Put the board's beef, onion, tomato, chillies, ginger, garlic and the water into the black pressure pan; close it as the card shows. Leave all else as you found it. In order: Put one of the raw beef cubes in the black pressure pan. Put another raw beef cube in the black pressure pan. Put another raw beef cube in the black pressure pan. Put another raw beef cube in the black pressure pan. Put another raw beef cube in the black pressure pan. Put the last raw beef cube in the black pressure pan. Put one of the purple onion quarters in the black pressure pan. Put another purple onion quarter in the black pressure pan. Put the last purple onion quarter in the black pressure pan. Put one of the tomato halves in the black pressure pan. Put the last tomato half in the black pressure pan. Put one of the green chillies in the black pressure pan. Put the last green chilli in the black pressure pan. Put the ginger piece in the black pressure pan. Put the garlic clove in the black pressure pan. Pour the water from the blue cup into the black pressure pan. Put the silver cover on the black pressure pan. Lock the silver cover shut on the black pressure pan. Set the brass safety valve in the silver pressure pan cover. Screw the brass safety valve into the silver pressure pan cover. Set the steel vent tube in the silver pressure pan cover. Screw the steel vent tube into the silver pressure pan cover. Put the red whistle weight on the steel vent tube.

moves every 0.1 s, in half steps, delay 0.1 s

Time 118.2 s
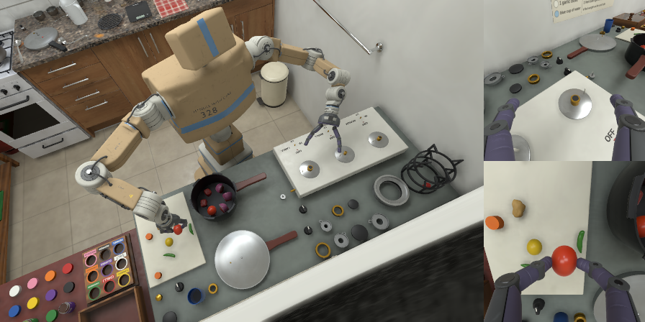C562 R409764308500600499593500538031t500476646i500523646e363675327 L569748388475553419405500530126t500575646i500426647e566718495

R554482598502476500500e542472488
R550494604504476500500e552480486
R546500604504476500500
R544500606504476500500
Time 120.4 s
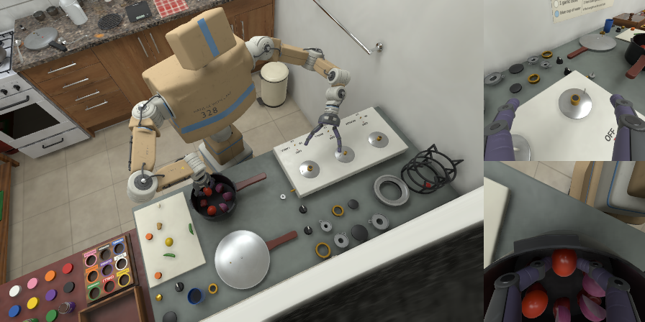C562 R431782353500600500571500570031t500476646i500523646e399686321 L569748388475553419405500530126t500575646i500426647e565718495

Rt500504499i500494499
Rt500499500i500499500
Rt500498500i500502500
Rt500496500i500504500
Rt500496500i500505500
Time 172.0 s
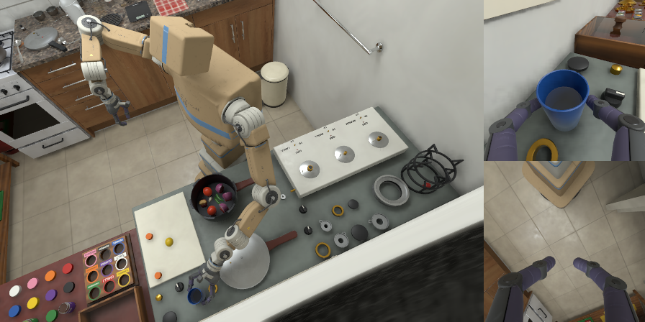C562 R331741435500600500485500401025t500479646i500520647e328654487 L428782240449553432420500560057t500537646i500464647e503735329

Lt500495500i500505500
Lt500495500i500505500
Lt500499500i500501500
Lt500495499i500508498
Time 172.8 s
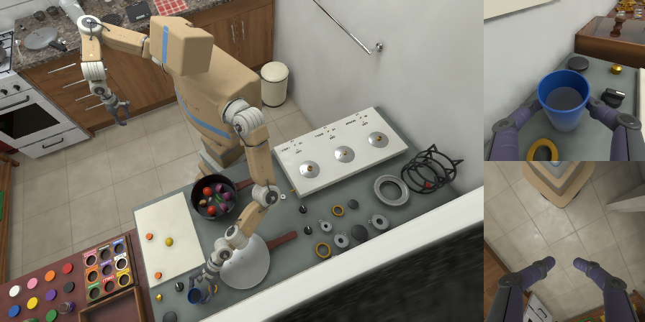C562 R331741435500600500485500401025t500479646i500520647e328654487 L428782240449553432420500560049t500533646i500467646e503735329

hold
hold
L502488502
L502478502
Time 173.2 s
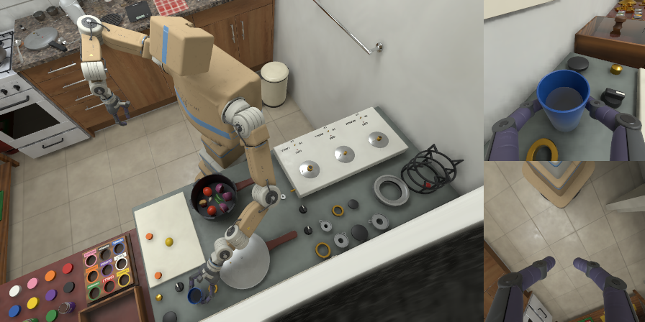C562 R331741435500600500485500401025t500479646i500520647e328654487 L429782240449553432420500560049t500533646i500467646e503735329

L502460504
L502446510500504500500
L504442530500516500500e538474490
L506448550500528500500e554468492
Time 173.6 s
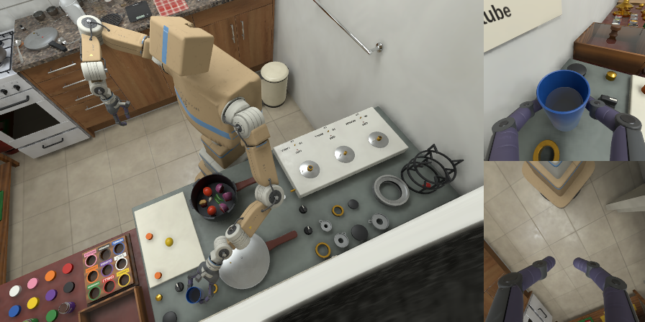C562 R331741435500600500485500401025t500479646i500520647e328654487 L429772242446553435423500564049t500533646i500467646e509732328

L508462562500534500500e556468496
L506474566500538500500
L506478568500538500500
L506478568502538500500
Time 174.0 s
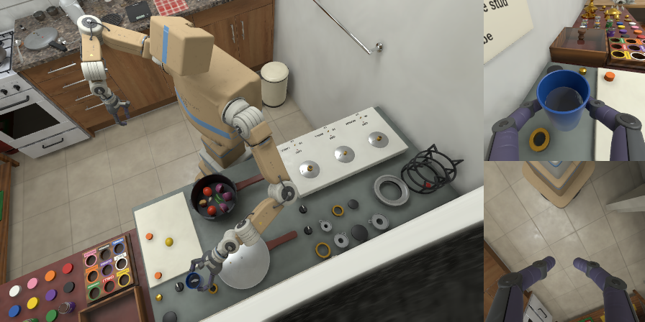C562 R331741435500600500485500401025t500479646i500520647e328654487 L430766256431553451443501582049t500533646i500467646e521725328

L506476568502538500500
L508476568500540500500
L508478570500540500500
L506478568500538500500
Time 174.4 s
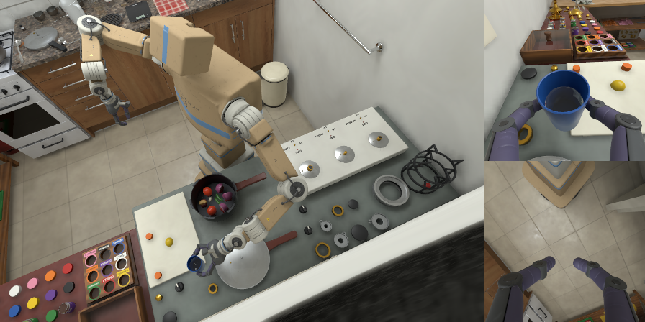C562 R331741435500600500485500401025t500479646i500520647e328654487 L431762271420553472467501595049t500533646i500467646e528718328

L506478568500540500500
L506476568502540502500
L506476568502538502500
L506478568500538500500
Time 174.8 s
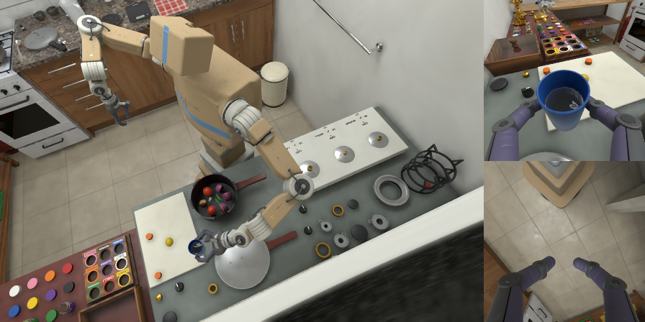C562 R331741435500600500485500401025t500479646i500520647e328654487 L432758285415553496495500600049t500533646i500467646e532711327

L506478568500538500500
L504476566500538500500
L504478566500538500500
L506480568500538500500
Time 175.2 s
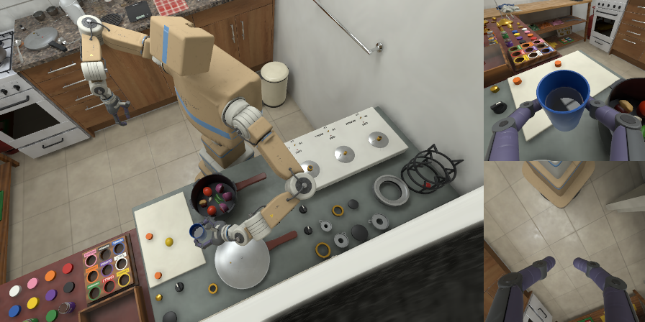C562 R331741435500600500485500401025t500479646i500520647e328654487 L432754300418553519523500597049t500533646i500467646e531706324

L506484568500538500500
L504488568500538500500
L504492570500538500500
L504494568502538500500
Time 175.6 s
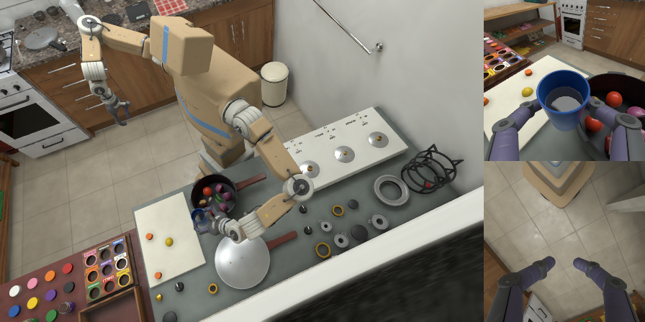C562 R331741435500600500485500401025t500479646i500520647e328654487 L433752315426553541549500587049t500533646i500467646e528705322

L504496568502538500500
L504496568500538500500
L502496566500536500500e464504482
L502496558500532500500e466500482
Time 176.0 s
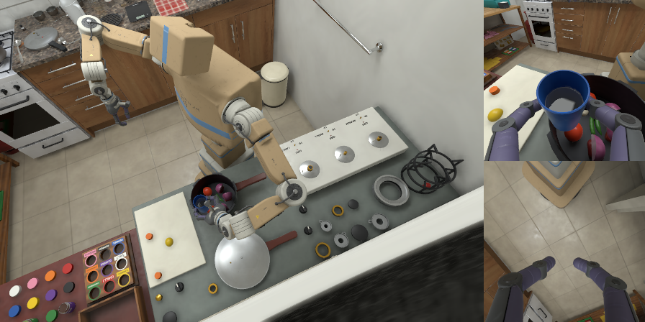C562 R331741435500600500485500401025t500479646i500520647e328654487 L434752329440553560571500571049t500533646i500467646e522706318

L502496542500524500500e474500490
L502496528500514500500e482500492
L502496514500506500500
hold
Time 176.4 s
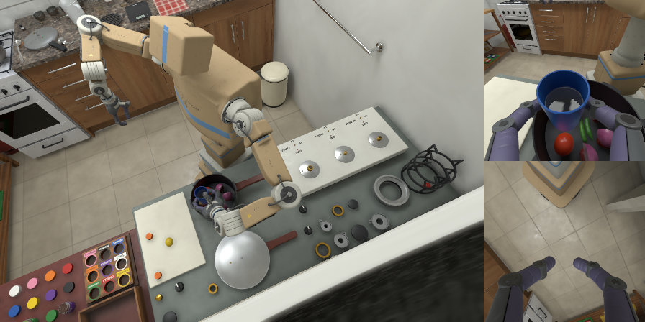C562 R331741435500600500485500401025t500479646i500520647e328654487 L435752335448553567579500562049t500533646i500467646e518706317

hold
L498502504496506506500
L494506504492510514500e492498496
L492510504488514522500
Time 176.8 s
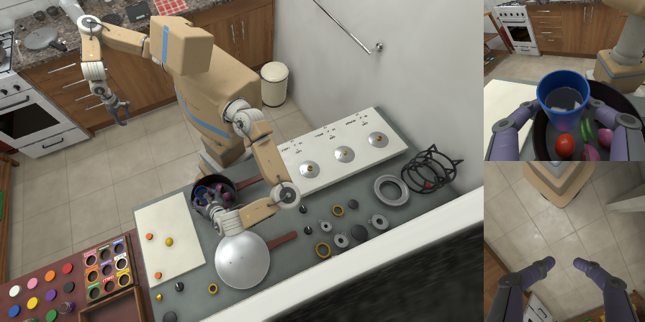C562 R331741435500600500485500401025t500479646i500520647e328654487 L434753336448552567581506558049t500533646i500467646e518706316

L490512504486516526500
L490510506486518528500
L492506504484518528500
L492502504484518528500
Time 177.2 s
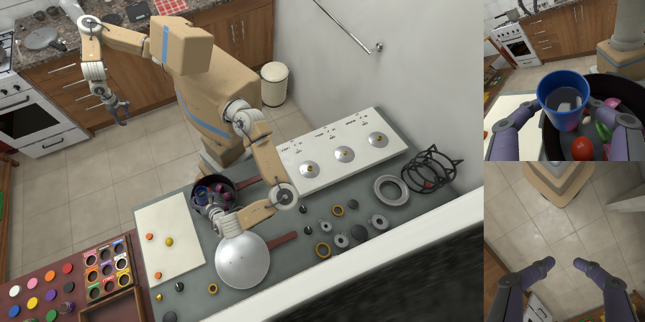C562 R331741435500600500485500401025t500479646i500520647e328654487 L432756336447549569584528545049t500533646i500467646e516708316

L492500506484518530500
L492498504484516528500
L494496504486514526500
L496494504488512524500
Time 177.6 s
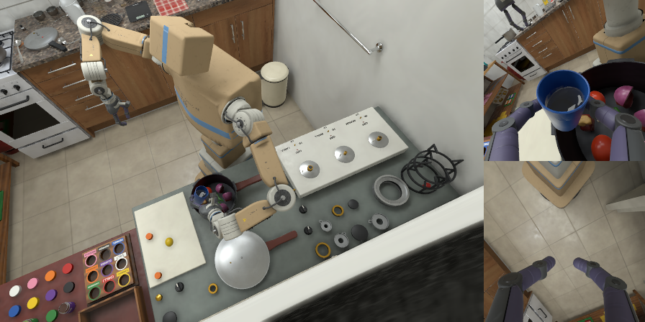C562 R331741435500600500485500401025t500479646i500520647e328654487 L430756337445545570581550531049t500533646i500467646e514709316

L498494504488512520500
L498496504488510518500
L498496504490510518500
L500496506490510518500
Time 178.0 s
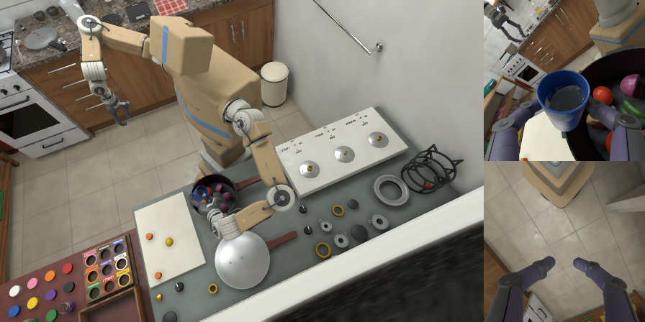C562 R331741435500600500485500401025t500479646i500520647e328654487 L429756337445543571574564519049t500533646i500467646e514709316

L498494504490510518500
L498494504490510518500
L500494504490510520500
L500496506490508520500
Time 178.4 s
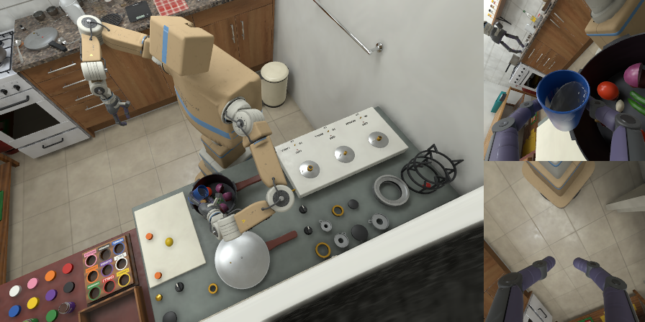C562 R331741435500600500485500401025t500479646i500520647e328654487 L429755337444540572566575509049t500533646i500467646e514709316

L500496506490508518500
L500496506490508518500
L500496504490508520500
L502496504488510520500
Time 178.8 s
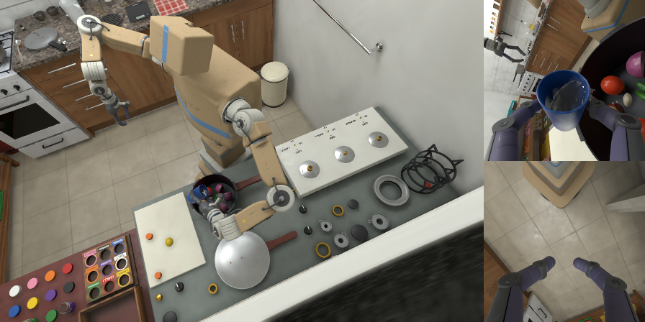C562 R331741435500600500485500401025t500479646i500520647e328654487 L428755338443538573554584499049t500533646i500467646e514709316

L502496504488510518500
L502498506490508518500
L502500506490508520500
L502500506490508520500
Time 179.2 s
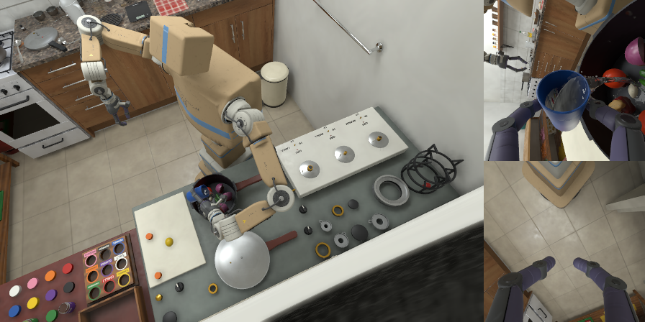C562 R331741435500600500485500401025t500479646i500520647e328654487 L429755339443536574541590489049t500533646i500467646e514709316

L502500506488508520500
L504500506488508518500
L504498506490508518500
L504496506490508520500
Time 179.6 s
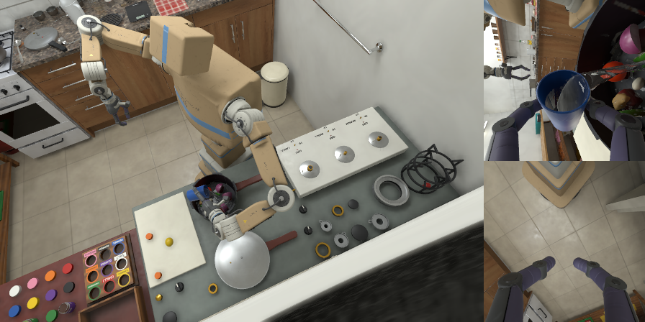C562 R331741435500600500485500401025t500479646i500520647e328654487 L429756339442533575527594479049t500533646i500467646e515709316

L504496506488508520500
L504496506488506520500
L504496506490506520500
L504496506490508520500
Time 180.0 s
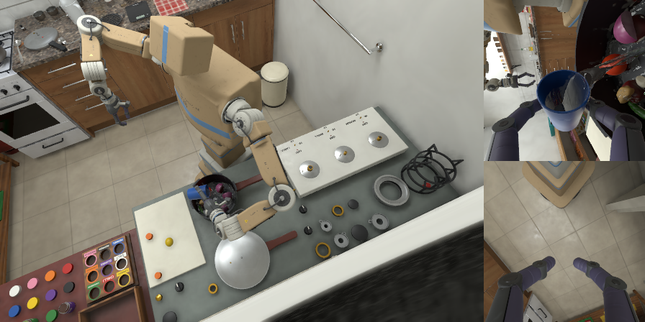C562 R331741435500600500485500401025t500479646i500520647e328654487 L430755340441531575511595470049t500533646i500467646e516709317

L502494506488508520500
L502494506488506520500
L504494506490506518500
L504494506490506518500
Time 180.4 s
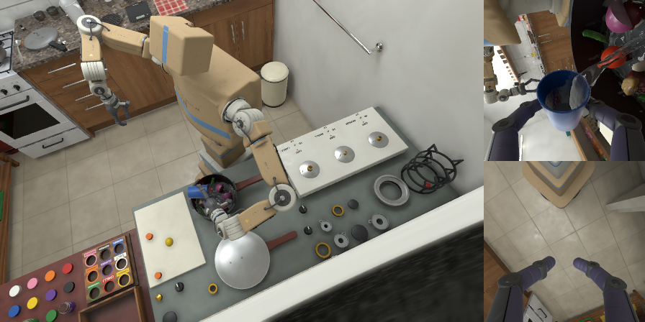C562 R331741435500600500485500401025t500479646i500520647e328654487 L430755341441528576496593462049t500533646i500467646e516709317

L502492504488506520500
L502494506488506520500
L502496506490506520500
L502496506490506520500
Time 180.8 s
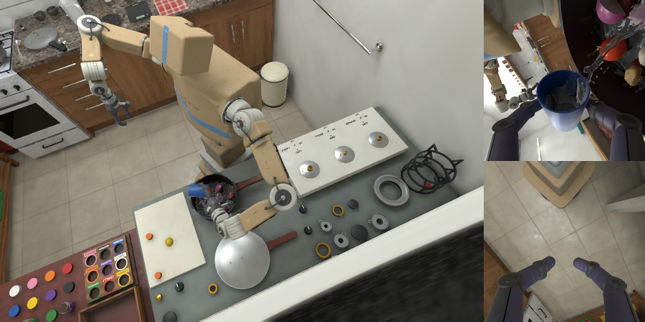C562 R331741435500600500485500401025t500479646i500520647e328654487 L431754341441526576480587455049t500533646i500467646e517708317

L502496506488506520500
L504496506488506520500
L504496506490506518500
L502498506490504516500
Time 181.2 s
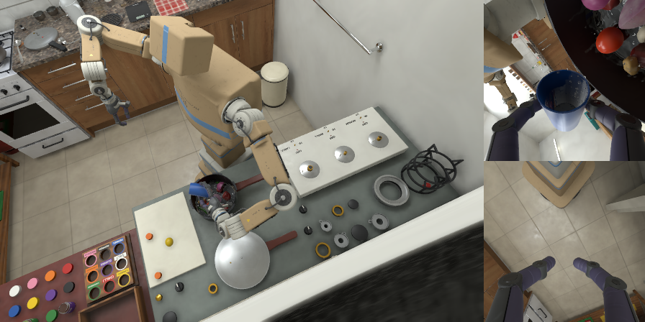C562 R331741435500600500485500401025t500479646i500520647e328654487 L431754342441523577466579450049t500533646i500467646e517708317

L500498504492504514500
L502498504496502508500
hold
hold
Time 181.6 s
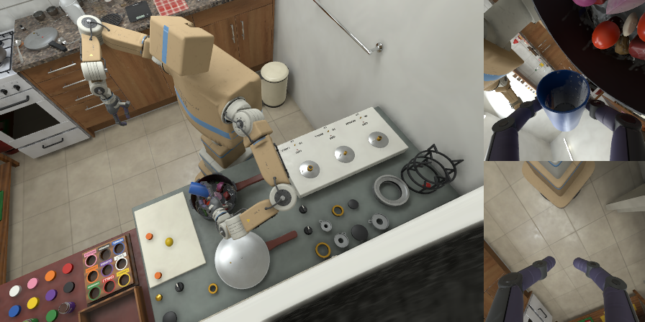C562 R331741435500600500485500401025t500479646i500520647e328654487 L431754342440522577460575447049t500533646i500467646e517708317

hold
hold
hold
hold
